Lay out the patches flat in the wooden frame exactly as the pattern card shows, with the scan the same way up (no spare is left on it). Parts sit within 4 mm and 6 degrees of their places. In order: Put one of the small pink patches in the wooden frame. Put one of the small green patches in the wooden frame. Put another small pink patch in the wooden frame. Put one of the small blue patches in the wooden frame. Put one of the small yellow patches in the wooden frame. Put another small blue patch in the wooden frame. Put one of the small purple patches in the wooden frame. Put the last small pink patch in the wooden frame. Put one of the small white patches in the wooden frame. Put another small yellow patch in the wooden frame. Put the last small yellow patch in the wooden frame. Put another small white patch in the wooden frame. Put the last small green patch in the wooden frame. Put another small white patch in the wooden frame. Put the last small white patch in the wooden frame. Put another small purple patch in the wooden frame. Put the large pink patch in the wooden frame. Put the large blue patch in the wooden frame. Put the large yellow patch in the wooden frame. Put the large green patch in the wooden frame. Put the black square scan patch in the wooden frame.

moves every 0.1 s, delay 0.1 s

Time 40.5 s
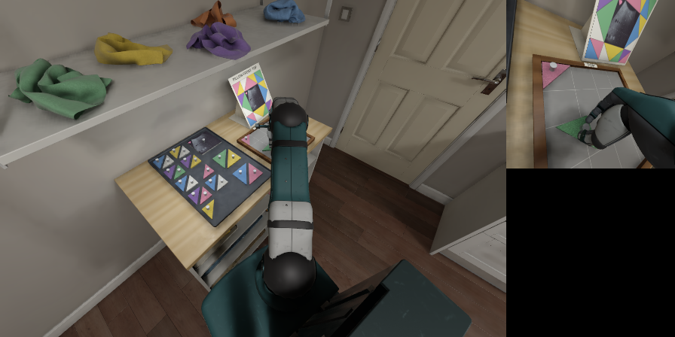C549 R523683448498597476506524597006t515532625i516562625m506543574e521580357

Rt500501500i500495500
Ri500499500
Rt500503499i500498499m500500499
Rm500500497
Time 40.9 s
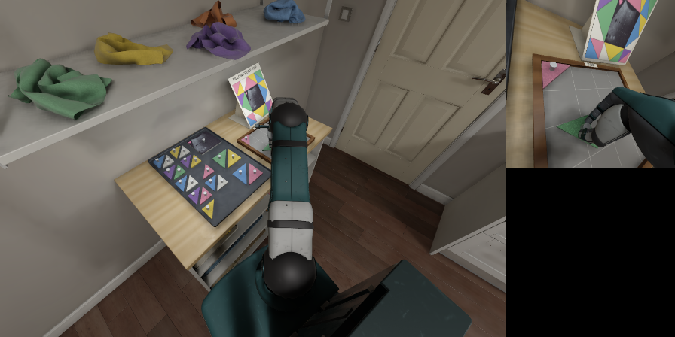C549 R522683448498597476506524597003t515533625i516560626m506543574e521580357

Rt500506499i500497499
hold
R500495500
R500491500
R500496499
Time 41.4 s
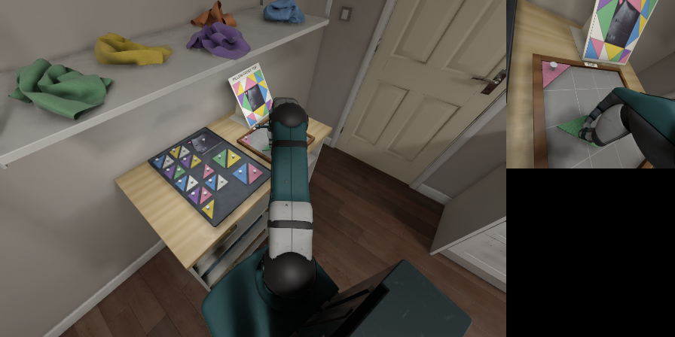C549 R522682448498597476506524597002t515535625i516560626m506543572e521580357

R500505499
R500508499t500504499m500500498
R500505500500499500500
hold
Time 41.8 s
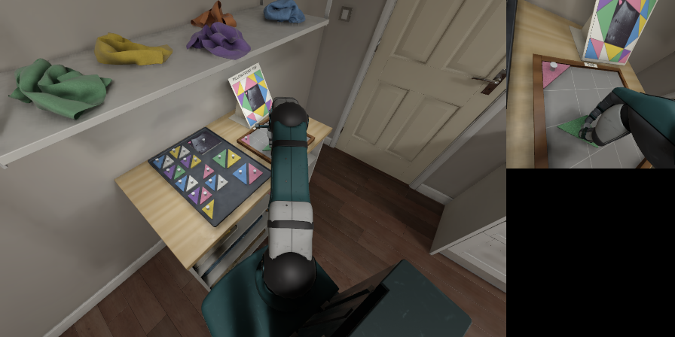C549 R522683448498597476506524597002t515535625i515560626m506543571e521580357

hold
R500501500
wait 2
Rt500502499i500498499
Rt500499500i500499500
Rt500498500i500502500
Rt500496500i499505500
Rt500494500i499506500m500500501
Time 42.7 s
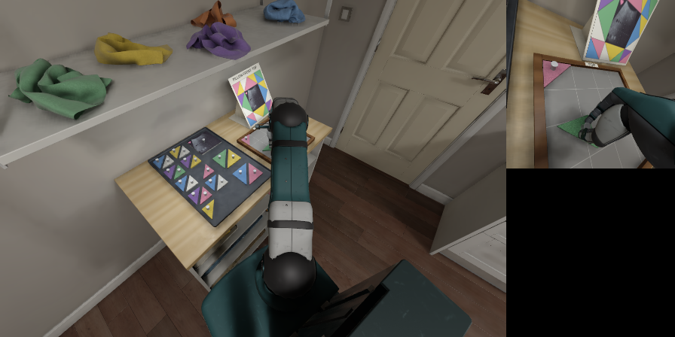C549 R522683448499597476506524597004t515533625i516561626m506544570e521580357

Rt500496500m500500502
Ri499505500
Ri500504500m500500502
R500495500i500505500m500500502
R500486500i500505500m500500502
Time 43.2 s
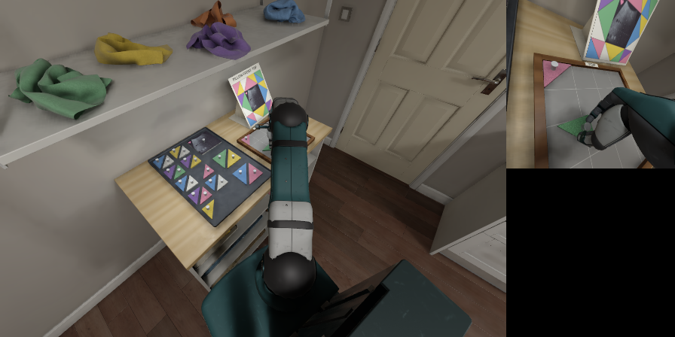C549 R522683448499597476506524597010t515529625i515565625m506544572e521580357

R500483501i500501500
R501488500i500498500
R501495501i500497500
Ri500497500
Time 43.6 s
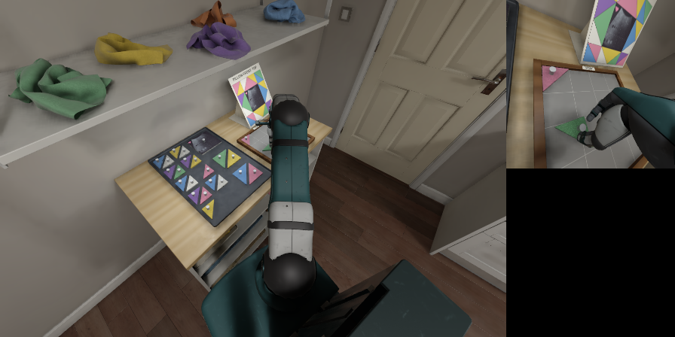C549 R523678448499597476506524597012t515528625i515568625m506544574e521577355

hold
R500500500500501500500
hold
R500500500500500500500
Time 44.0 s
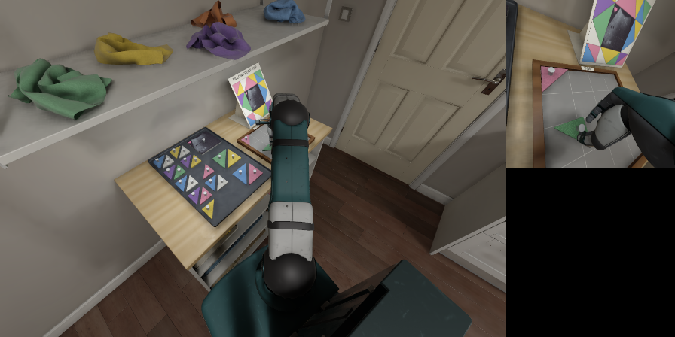C549 R523678448498597476506524597011t515528625i515565625m506544574e521577355

hold
R500503500
R500507500
R501511501
R501512501
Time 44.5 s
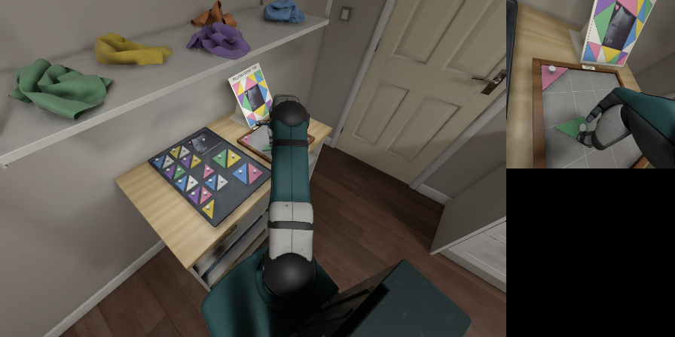C549 R523679448498597476506524597011t515528625i515565625m506544574e521578356

R501510500t500507499i500496500
R500506499
Ri500496500
Rt500504500i500496500
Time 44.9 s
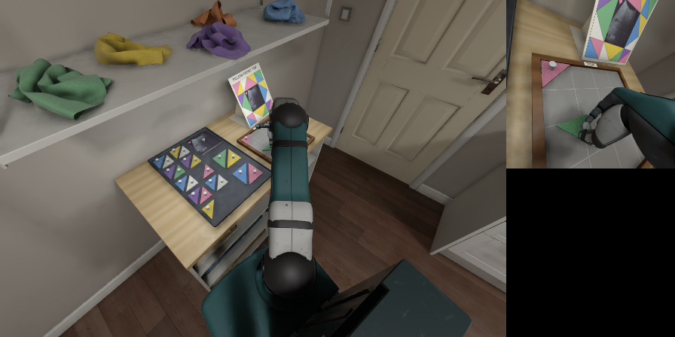C549 R523683448499597476506524597004t515534624i516562625m506544574e521580357

R500500501t500498500i500496500
Rt501500500i500499500
Rt501502499i500499499m500500499
Rt500505499i500498499m500500498
Rt500504499m500500497
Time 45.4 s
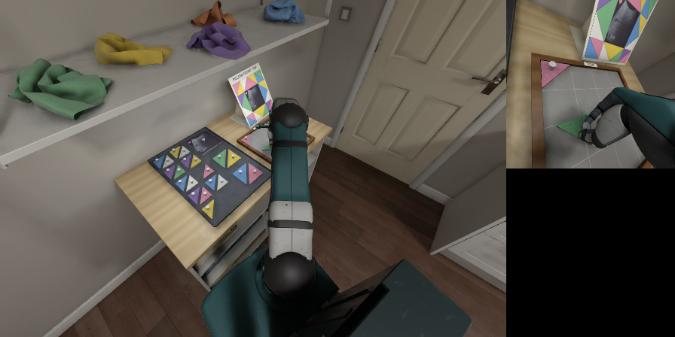C549 R523683449499597476506524597004t515533624i516560625m506544574e521580357

R500497499
R500492499m500500498
R500493499
R500501498500499500500
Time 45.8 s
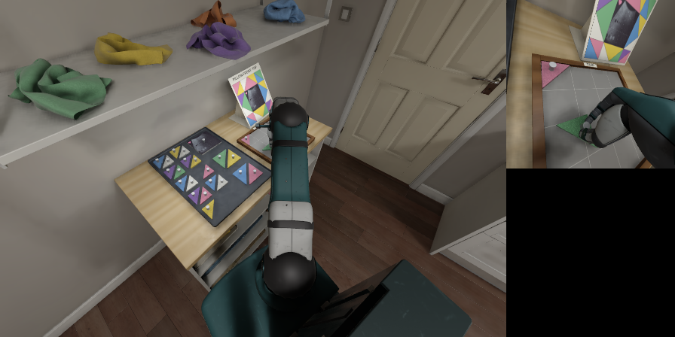C549 R523682448499597476506524597002t515534624i516560625m506544571e521579356

R499507498
R499506499
R500503500
R501501500500500500500
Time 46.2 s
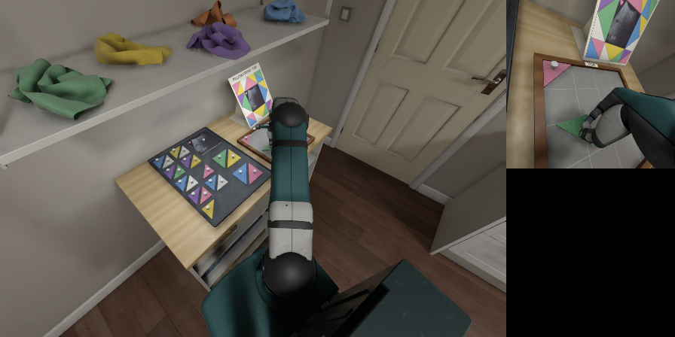C549 R523683448499597476505524597002t515535624i515560625m506544571e521579357

hold
hold
Rt500502500
Rt500501500i500499500
Rt500499500i500501500
Rt500497500i500504500
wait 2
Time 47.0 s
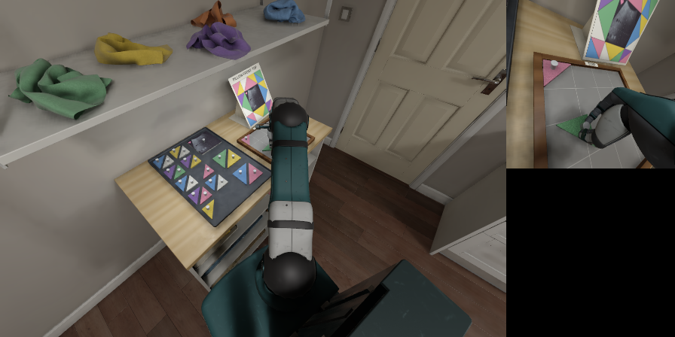C549 R523683448499597476505524597005t515532624i516562625m506544571e521580357

Rt500498500m500500501
Ri499501500
Rt500498500i499502500
R500496500
R500492500
R500488500m500500501
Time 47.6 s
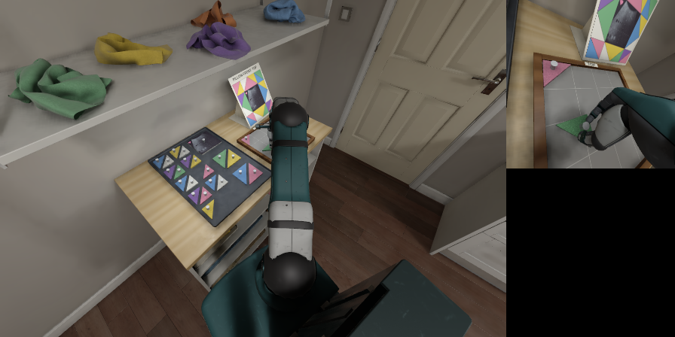C549 R523682448499597476505524597010t514529624i515565625m506544572e521579356

R499488500m500500502
R499490501t501499500
R499494501
R499498501500501500500m500500501
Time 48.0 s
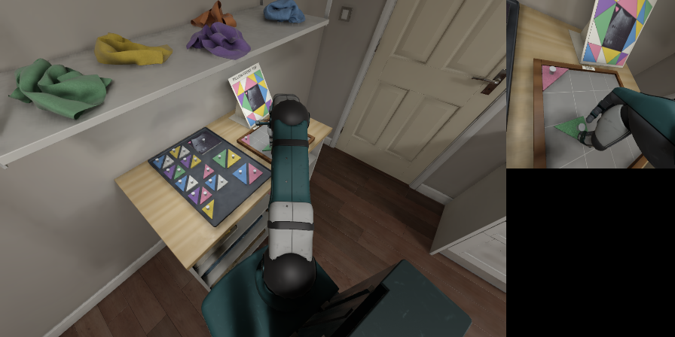C549 R523678448499597476505524597010t515529624i515565625m506544573e521577355

hold
hold
R500500500500500500500
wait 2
R500505500
R501510500
